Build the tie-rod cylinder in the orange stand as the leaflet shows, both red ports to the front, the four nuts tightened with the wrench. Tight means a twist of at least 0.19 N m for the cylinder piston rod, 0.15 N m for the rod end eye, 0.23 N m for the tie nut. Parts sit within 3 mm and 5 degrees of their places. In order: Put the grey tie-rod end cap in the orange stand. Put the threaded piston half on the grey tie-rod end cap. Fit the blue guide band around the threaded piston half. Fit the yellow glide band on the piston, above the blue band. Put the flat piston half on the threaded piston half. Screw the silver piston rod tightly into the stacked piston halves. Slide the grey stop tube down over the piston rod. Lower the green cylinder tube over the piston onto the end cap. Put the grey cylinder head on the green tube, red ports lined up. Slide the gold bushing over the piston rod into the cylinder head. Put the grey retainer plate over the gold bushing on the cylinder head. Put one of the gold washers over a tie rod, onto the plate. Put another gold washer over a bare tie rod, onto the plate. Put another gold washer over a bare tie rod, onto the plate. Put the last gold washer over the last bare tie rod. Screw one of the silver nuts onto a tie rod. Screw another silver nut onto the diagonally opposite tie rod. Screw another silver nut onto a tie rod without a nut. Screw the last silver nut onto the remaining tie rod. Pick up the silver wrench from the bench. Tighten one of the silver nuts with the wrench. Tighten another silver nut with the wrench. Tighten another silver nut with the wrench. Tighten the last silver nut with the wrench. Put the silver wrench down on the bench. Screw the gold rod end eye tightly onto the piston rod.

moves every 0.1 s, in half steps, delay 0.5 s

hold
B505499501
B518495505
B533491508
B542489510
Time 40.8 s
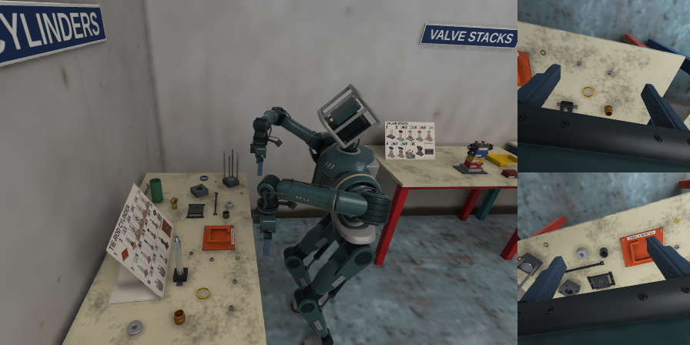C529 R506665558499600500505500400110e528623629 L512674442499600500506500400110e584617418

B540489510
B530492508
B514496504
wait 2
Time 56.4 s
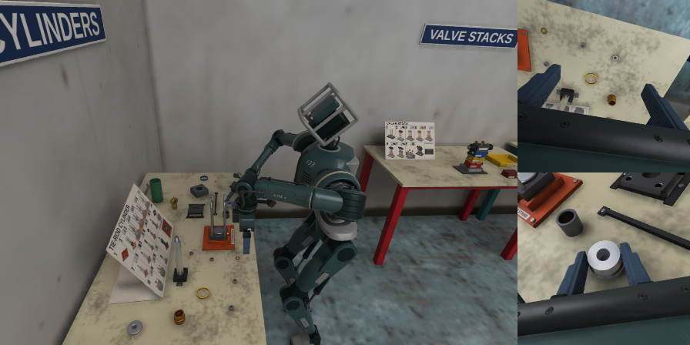C529 R467739588447553434423501563044e540671671 L495674442499600500510500400110e568617421

hold
R499472498
R500440494
R500418480
R499406468e499458507
R500406454e492470501
R502408443500500500500e482482494
R503414434e470490486
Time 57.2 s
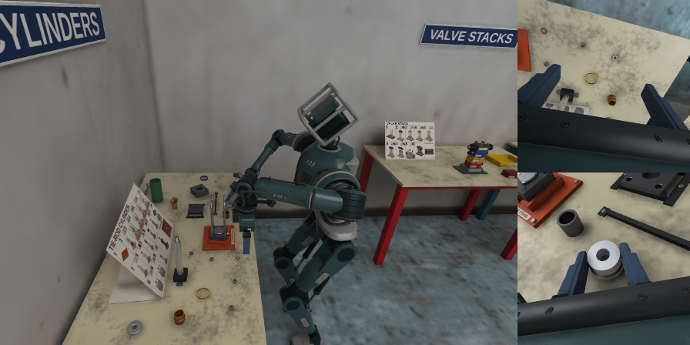C529 R467735588446553434423501563043e540667672 L495674443499600500510500400110e568617421

R501418430e458492478
R501420426e449492472
R502422423e441488462
R502426421
R502428421
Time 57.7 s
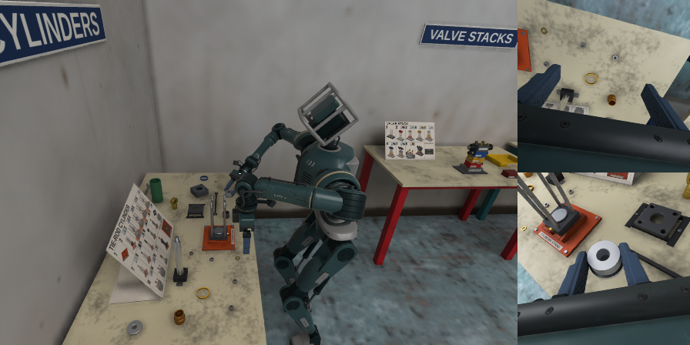C529 R468710576446553434423501564043e536660672 L495674442499600500510500400110e568617421

R502428421
R502430421
R502442423500502500500e442472433
R503460429e450472432
R500494454
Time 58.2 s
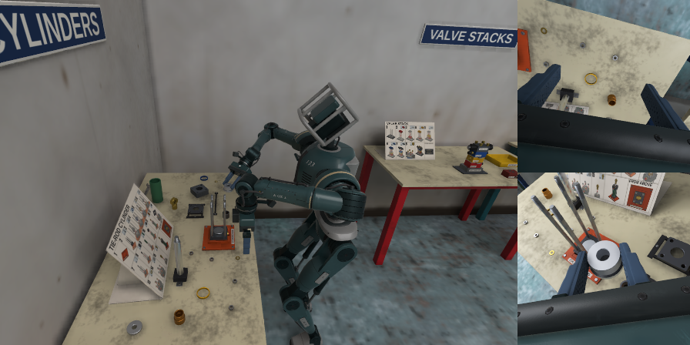C529 R468689555446553434423501564043e520656661 L495674442499600500510500400110e568618421

R500522480
R500520496
R502506499
hold
hold
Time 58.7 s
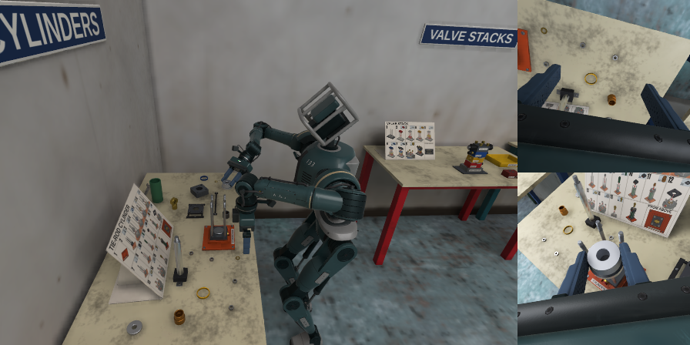C529 R469674534446553435423501564043e506651644 L495674442499600500510500400110e568617421

R485502485
R469504467
R463506459501500502500
R464506461
R476510473
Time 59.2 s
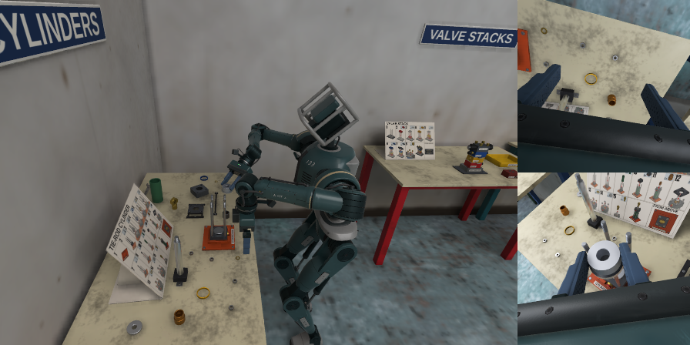C529 R469677533446553435423501564043e505652644 L495674442499600500510500400110e568617421

R487514486
R494520496
R499526498498500501500e501510502
R500528500e501514497
R500528500e501520497
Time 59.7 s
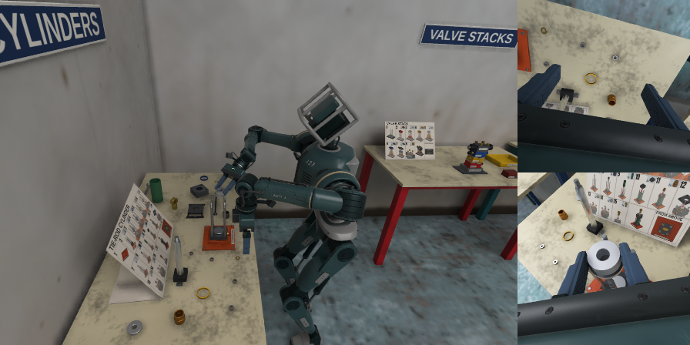C529 R462679525446553435423500564043e501654635 L495674442499600500510500400110e568617421

R500518500e501510502
Re500502500
hold
hold
R501526502
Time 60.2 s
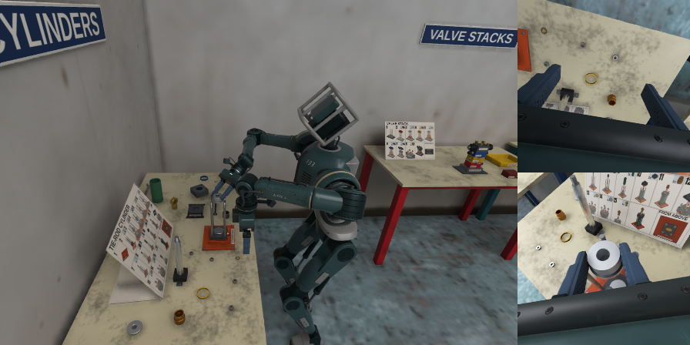C529 R460685523445552435424501564043e500658634 L495673442499600500510500400110e568617421

R500552500
R500568500
R502576499e507546497
R503580501e509546496
R501580502e511550495
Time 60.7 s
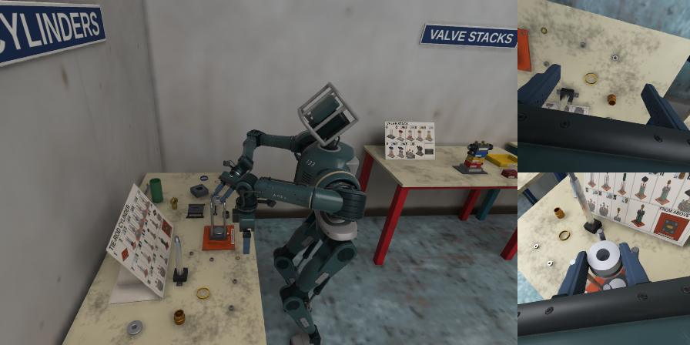C529 R460687523445552434423500564043e500660634 L495673442499600500510500400110e568617421

R500580500e513552495
R500578500e514550492
R501564502e513540495
R502548499
R500526500
